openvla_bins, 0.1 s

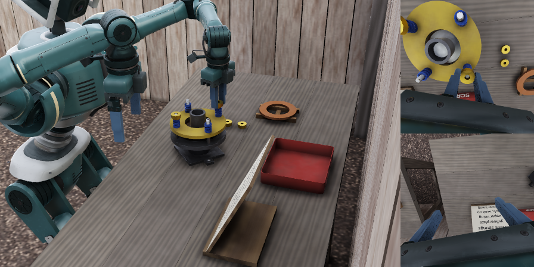R -154 -25 1125, 2 86 51, 18 -50 85, 110. L 55 -95 1605, 2 86 51, 62 -41 67, 27. Base. Camera 898, -3 -86 -51

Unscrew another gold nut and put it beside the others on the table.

128 128 128 128 128 128 255 128 128 128 127 91 106 49 128 128 128
